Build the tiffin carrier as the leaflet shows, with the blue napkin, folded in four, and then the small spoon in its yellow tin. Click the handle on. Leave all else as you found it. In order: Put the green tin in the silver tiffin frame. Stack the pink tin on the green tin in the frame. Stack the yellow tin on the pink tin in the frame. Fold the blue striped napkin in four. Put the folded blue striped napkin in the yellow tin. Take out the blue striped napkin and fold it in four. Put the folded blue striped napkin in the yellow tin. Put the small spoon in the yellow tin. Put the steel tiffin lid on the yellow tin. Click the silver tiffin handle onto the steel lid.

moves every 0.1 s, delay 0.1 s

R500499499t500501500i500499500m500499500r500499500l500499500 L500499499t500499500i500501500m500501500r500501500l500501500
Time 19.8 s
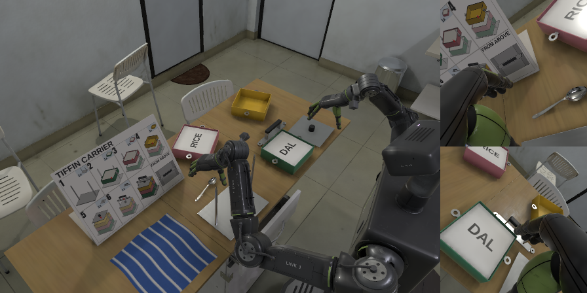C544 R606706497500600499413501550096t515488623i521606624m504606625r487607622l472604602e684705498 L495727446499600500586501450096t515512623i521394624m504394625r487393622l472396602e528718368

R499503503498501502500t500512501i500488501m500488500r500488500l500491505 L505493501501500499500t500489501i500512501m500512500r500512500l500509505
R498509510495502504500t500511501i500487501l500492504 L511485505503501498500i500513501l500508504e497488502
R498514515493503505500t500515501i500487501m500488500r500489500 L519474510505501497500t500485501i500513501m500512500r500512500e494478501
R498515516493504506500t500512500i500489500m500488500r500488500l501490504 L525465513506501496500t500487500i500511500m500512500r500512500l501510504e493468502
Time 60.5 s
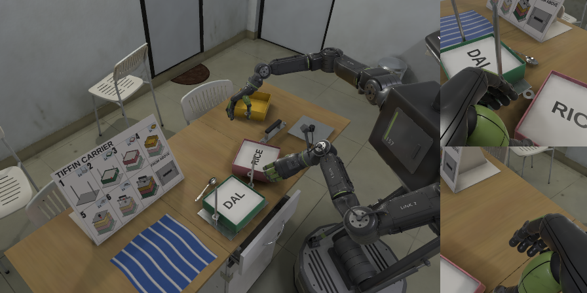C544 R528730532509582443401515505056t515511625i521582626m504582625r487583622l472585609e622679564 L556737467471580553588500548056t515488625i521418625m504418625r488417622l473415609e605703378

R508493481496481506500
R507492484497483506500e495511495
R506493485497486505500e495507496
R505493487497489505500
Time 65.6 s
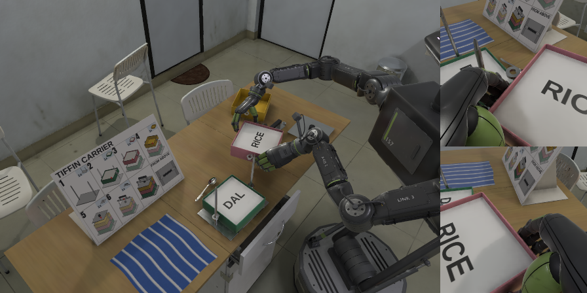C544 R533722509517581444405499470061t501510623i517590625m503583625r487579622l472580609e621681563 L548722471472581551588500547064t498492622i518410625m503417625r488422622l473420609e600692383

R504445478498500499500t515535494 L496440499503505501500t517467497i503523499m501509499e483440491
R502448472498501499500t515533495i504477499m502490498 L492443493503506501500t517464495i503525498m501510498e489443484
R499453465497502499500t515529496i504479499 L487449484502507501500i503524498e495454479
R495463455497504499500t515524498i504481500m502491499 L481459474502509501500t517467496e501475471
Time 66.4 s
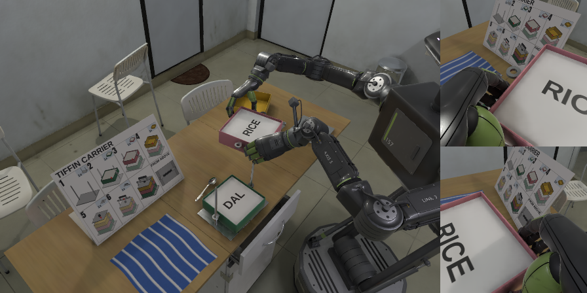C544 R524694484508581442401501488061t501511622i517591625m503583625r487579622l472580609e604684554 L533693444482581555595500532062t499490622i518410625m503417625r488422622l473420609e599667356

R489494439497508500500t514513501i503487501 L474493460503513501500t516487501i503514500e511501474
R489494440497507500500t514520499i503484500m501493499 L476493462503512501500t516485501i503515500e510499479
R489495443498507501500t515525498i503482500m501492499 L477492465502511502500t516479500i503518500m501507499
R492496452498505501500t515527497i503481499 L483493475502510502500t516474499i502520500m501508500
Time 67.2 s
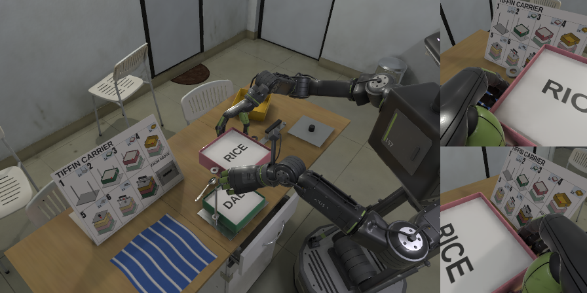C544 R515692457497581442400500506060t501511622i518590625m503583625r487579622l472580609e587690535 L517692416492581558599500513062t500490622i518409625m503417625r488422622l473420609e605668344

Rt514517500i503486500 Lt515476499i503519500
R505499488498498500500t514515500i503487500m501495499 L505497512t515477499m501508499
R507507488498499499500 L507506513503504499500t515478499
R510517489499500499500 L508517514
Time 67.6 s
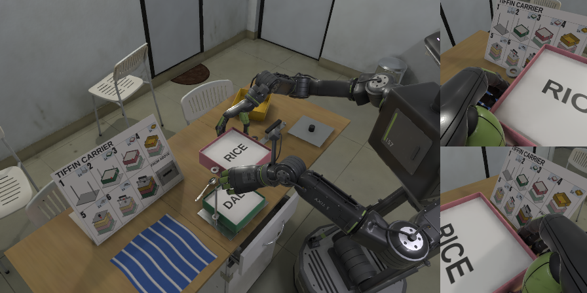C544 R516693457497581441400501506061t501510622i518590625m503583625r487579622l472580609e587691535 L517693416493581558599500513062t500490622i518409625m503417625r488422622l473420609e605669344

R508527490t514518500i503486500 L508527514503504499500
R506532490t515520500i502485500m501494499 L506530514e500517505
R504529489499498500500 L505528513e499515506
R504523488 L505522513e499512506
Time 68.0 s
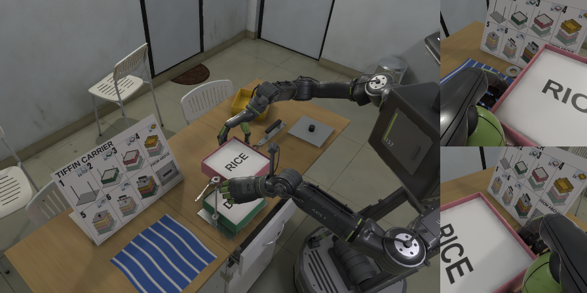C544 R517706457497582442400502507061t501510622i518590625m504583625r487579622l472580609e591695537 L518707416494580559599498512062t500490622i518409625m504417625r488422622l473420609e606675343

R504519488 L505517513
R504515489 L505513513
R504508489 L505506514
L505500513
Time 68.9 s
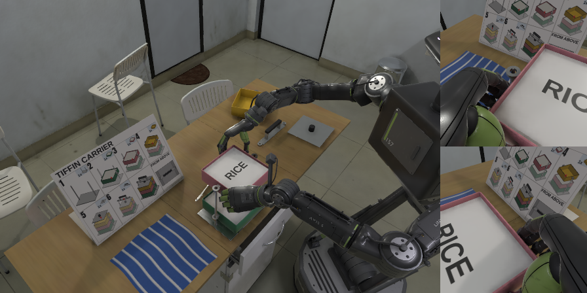C544 R517714457498582443400502507061t501511622i518590625m504583625r487579622l472580609e593698537 L518714416494580559599498512062t500490622i518409625m504417625r488422622l473420609e607679344

R503507489 L505506514
R504507489 L505505514
R504503489 L505501513
hold
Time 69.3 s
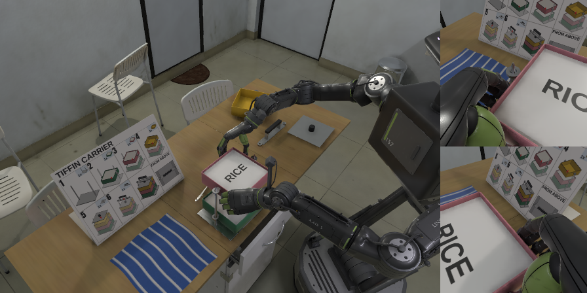C544 R517718457498582443400503507061t501510622i518590625m504583625r487579622l472580609e594699537 L518718416494580559599498512062t500490622i518409625m504417625r488422622l473420609e607681344

hold
hold
R503509489 L504507513
R503521489 L504520513
R504531488 L505530513
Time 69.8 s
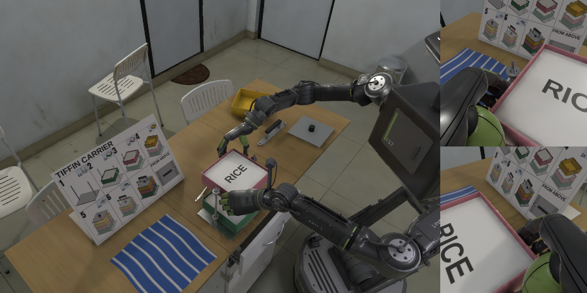C544 R517721457498582443400502507061t501511622i518590625m504583625r487579622l472580609e595701537 L518721416495580559599498512062t501490622i518409625m504417625r488422622l473420609e608684345

R503533488 L505532513503502500500
R503532488 L505530513
R503527489 L504525513e498512512
R504520489 L504518514
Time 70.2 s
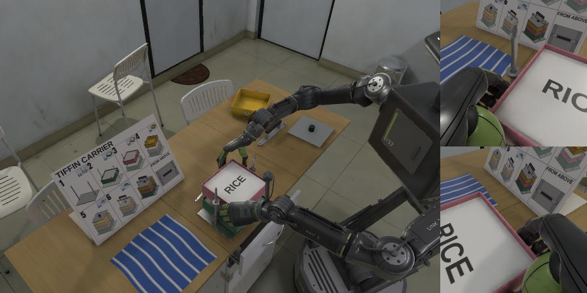C544 R517736457498582443400503507061t501511622i518590625m504583625r487579622l472580609e598706536 L518736416495580560599498512062t501490623i518409625m504417625r488422622l473420609e609690347

R504514489 L505512514
R503506488 L505505513
hold
Lt514476499
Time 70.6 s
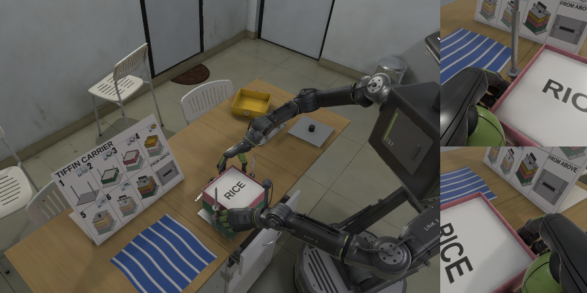C544 R517741457498582442400502507061t501510623i518590625m504582625r487579622l472580609e599708535 L518741416494580560599498512062t501490623i519409625m504417625r488422622l473420609e609692348

hold
R503500490t511515500i502489500m500496499 L504499512t511481499i501515500m500506499
R503500498t504505500i501496500m500499500 L504499504t504494501i501505501m500502500
R503500508t500499500i500501500m500501500r500501500l500501500 L504498494t500501500i500499500m500499500r500499500l500499500
R502498518t499497500i499502500m500503500r500503500l500503500 L504497484t499502500i500498500m500498500r500498500l500498500
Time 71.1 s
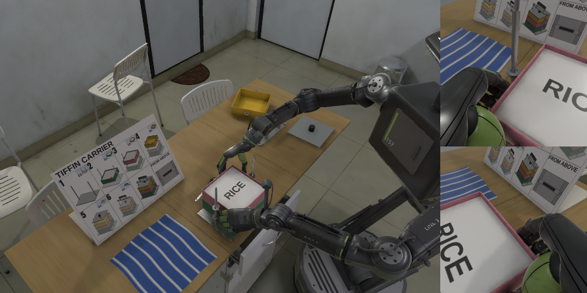C544 R517741458499581441400502506060t503511623i519590625m504582625r487579622l472580609e600707537 L518741416495579561599498511062t502490623i519408625m504417625r488422622l473420609e609692347

R502494524 L504494476
R501480519t505496501i501498500m500503500r500507500l500508500 L503481479t505504501i501502500m500497500r500492500l501494500
R501465512t509498501i502495500l500506500e497481512 L501466486t509502501i501506500l501495501
R501454507t510499501 L501455492t511501501i502506500e498477489
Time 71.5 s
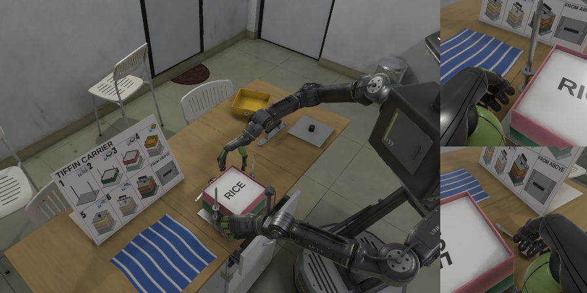C544 R518736466498581441400502506065t504507623i519590625m504585625r487584622l472587609e602701543 L519736408495579561599498510066t504493623i519409625m504414625r488417622l473415609e612689341

R501450505t507500501i502497501 L501449495t508500500l499497500e497473490
R501448503t505501501 L501447496t505500500
R501448502 L501448497
R501449502 L501450497
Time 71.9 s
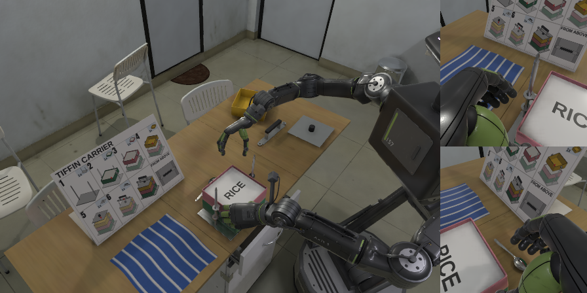C544 R517715468498581441400502506064t514507624i521586625m504586625r487586622l472589609e598693545 L519715406495579561599498510065t514493624i521413625m504413625r488413622l472411609e611678338

R501453501 L501453497
R502463501 L502463498t501500500
R502474500 L502474498e499485499
R501486500 L501486499
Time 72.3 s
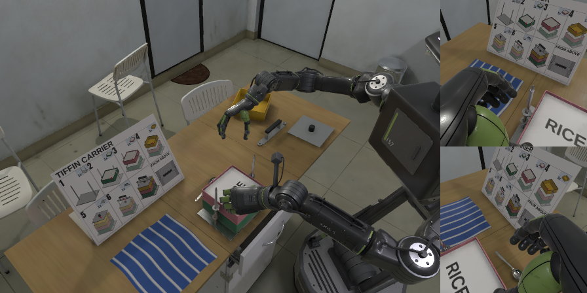C544 R518698469499581441400502506063t515508625i521586626m504586625r487586622l472589609e595688545 L519698405496579561599498510065t514493624i521413625m504413625r488413622l472411609e610670337

hold
hold
L502499499
Rt500503500i500496500m500495501r500495500l500495500 L502499499
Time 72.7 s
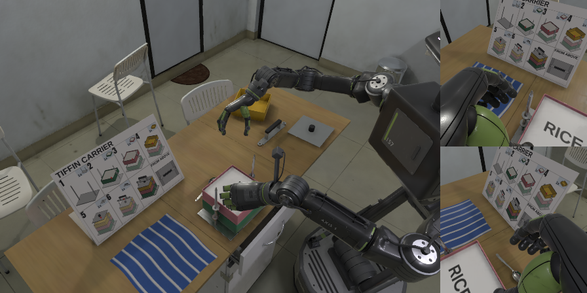C544 R517696469499581441400502505063t515508625i521586626m504586625r487586622l472589609e594688544 L519695405496579561600498510065t515493624i521413625m504413625r488413622l472411609e610669337

R498505499502497502500
R494512499504494504500t500503500i500496500m500495500r500495500l500496500
R491520498507492507500t500503500i500495500m500495500r500495500l500496500
R488525497509490509500t500503500i500495500m500495500r500495500l500495500
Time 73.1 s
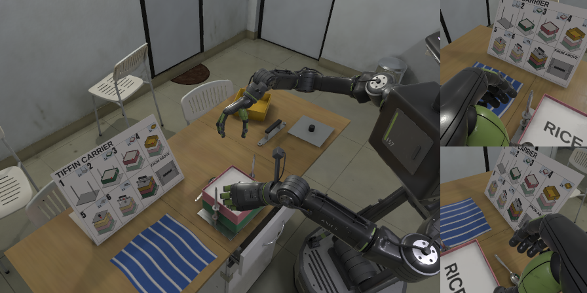C544 R515701469498584446400496498055t515511625i521581626m504580625r487581622l473583609e594690543 L519695405496579561600498510065t515493624i521413625m504413625r488413622l472411609e610669337

R487528497510488510500t500504500i500495500m500495500r500495500
R487528498510488510500t500504500i500495500m500495500r500495500l500496500
R487528498510488510500t500504500i500494500m500495500r500495500l500496500
R487528497510488510500t500505500i500494500m500495500r500495500l500496500
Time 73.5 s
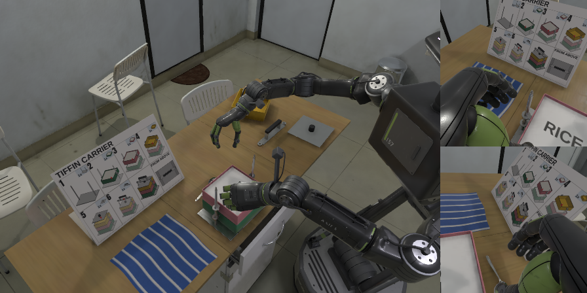C544 R508714469494590458404484479044t515515625i521574626m504573625r487574622l473577609e593693540 L519695405496579561600498510065t515493624i521413625m504413625r488413622l472411609e610669337

R487530497510488510500t500505500i500494500m500495500r500495500l500496500
R487532498510488511500t500505500i500494500m500495500r500495500l500496500
R487534498510488511500t500505500i500494500m500495500r500495500l500496500
R487536497510488510500t500506500i500494500m500495500r500495500l500495500
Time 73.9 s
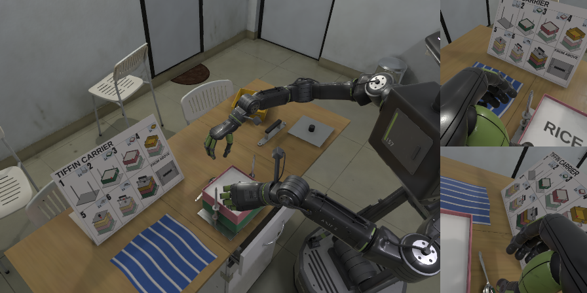C544 R502728468487594469413474459031t515521625i521567626m504567626r487568622l473572609e592698536 L519695405496579561600498510065t515493624i521413625m504413625r488413622l472411609e610669337

R487537497510488510500t500506500i500494500m500495500r500495500l500495500
R489536497509489510500t500506500i500494500m500494500r500495500l500495500
R492529498507491508500t500506500i500494500m500494500r500495500l500495500
R495520499505494505500t500506500i500494500m500494500r500494500l500495500
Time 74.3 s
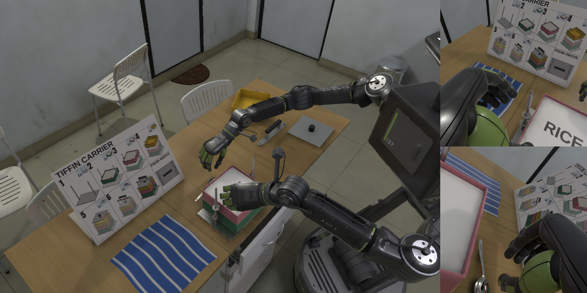C544 R496743468478595479424470442017t515528625i521560626m504560626r487562622l473566609e590702530 L519695405496579561599498510065t515493624i521413625m504413625r488413622l472411609e610669337

R497509500503497503500t500506500i500493500m500494500r500494500l500495500
R500502500t500506500i500493500m500494500r500494500l500495500
Rt500506499i500494499m500494499r500494500l500495500
Rt500506499r500495500l500495500
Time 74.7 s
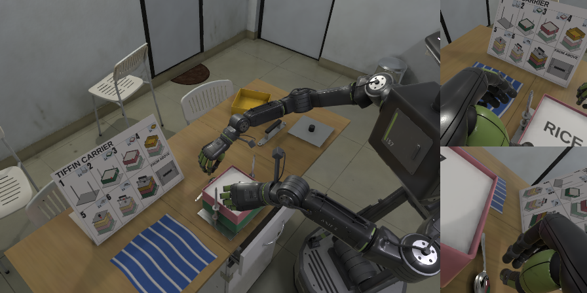C544 R495746468476595480427469439002t515535625i521552626m504553626r487554622l473560609e590703528 L519695405496579561600498510065t515493624i521413625m504413625r488413622l472411609e610669337

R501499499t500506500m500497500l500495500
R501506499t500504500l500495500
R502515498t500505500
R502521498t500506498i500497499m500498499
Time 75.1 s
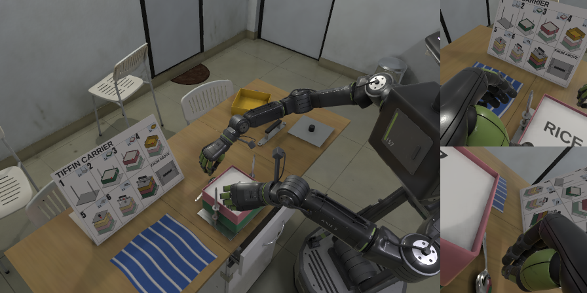C544 R495750468476595480427469439000t515540625i521551625m504550626r487551622l473554609e590704527 L519695405496579561600498510065t515493624i521413625m504413625r488413622l472411609e610669337

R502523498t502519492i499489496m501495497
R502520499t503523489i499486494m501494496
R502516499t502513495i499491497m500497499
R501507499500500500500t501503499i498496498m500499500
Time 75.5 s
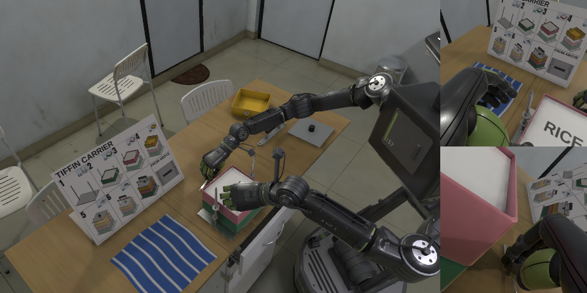C544 R495759468476595480427469439000t515545623i524550625m504549624r487551622l473553609e591708524 L519695405496579561600498510065t515493624i521413625m504413625r488413622l472411609e610669337

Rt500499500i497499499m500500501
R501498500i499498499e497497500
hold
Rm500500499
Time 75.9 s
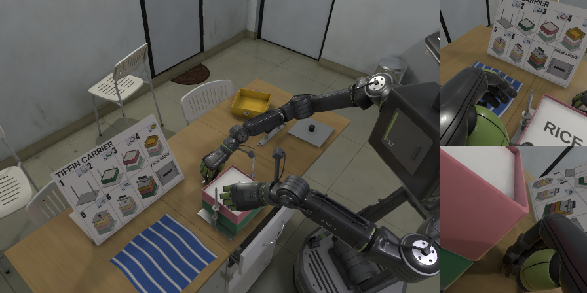C544 R495760468477595480427469439000t515542624i522551626m504549625r487551622l473553609e590707524 L519695405496579561600498510065t515493624i521413625m504413625r488413622l472411609e610670337

R501497499
R501490499
R501482500
R501476500
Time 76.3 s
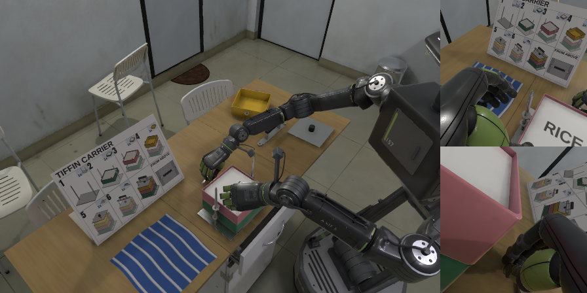C544 R495756468477595480427469439000t515542624i522551626m504550625r487551622l473553609e590706526 L519695405496579561600498510065t515493624i521413625m504413625r488413622l472411609e610669337

R501473500
R501476500
R501481499
R502490499
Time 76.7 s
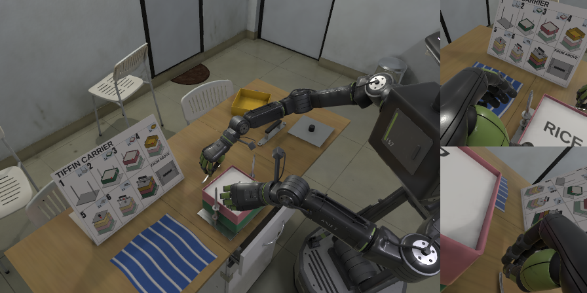C544 R495747468477595480427470439000t515542624i522551626m504550625r487551622l473553609e590703528 L519695405496579561600498510065t515493624i521413625m504413625r488413622l472411609e610669337

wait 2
R501498499
R501498501
R503498507500501500500
R504499516500503500500
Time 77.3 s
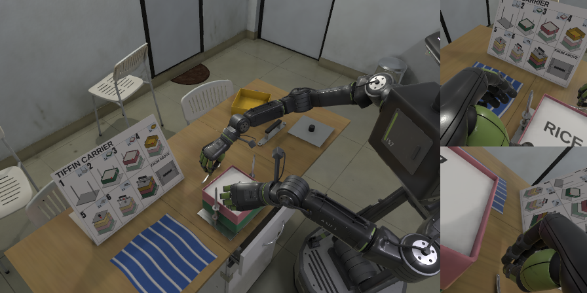C544 R495746468477595480427470439000t515542624i522551626m504550625r487551622l473553609e590702529 L519695405496579561600498510065t515493624i521413625m504413625r488413622l472411609e610669337

R506498526500505500500
R507498533500506500500
R507498535500506501500
R506499533500506501500
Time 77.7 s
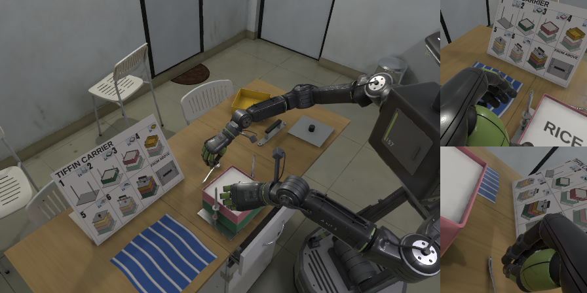C544 R497746480475595482422469445000t515542624i522551626m504550625r487551622l473553609e595701538 L519695405496579561600498510065t515493624i521413625m504413625r488413622l472411609e610669337

R505499526501505500500
R504498517
R502499508500501500500
R501499502
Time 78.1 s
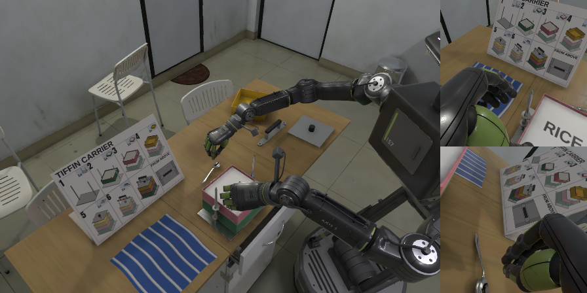C544 R499746490474595484419469449000t515542624i522551626m504550625r487551622l473553609e599699542 L519695405496579561600498510065t515493624i521413625m504413625r488413622l472411609e610670337

hold
hold
R502506499
R502515499t501503499i499497499
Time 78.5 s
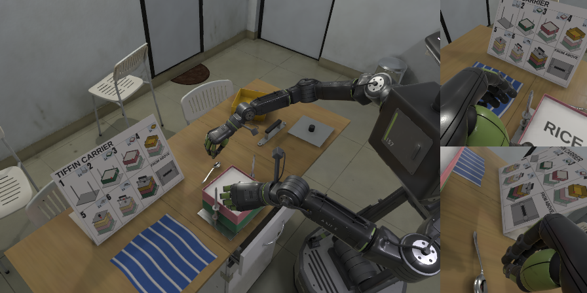C544 R499747490474595484419469450000t515542624i522551626m504550625r487551622l473553609e599700542 L519695405496579561600498510065t515493624i521413625m504413625r488413622l472411609e610670337

R503522499
R502523499
R502520498i500497499
R502515499
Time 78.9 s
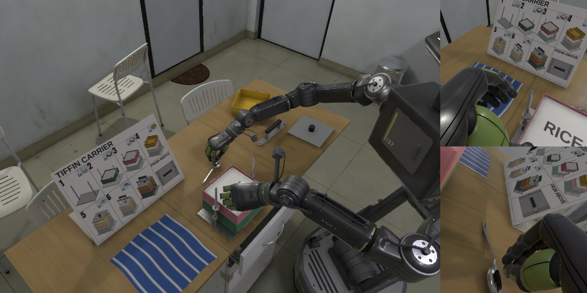C544 R499757490474595484419469450000t515542623i521551626m504550625r487551622l473553609e599704539 L519695405496579561600498510065t515493624i521413625m504413625r488413622l472411609e610670337

R501507499e498501497
R501501499t500502499
R501498500500501500500
hold
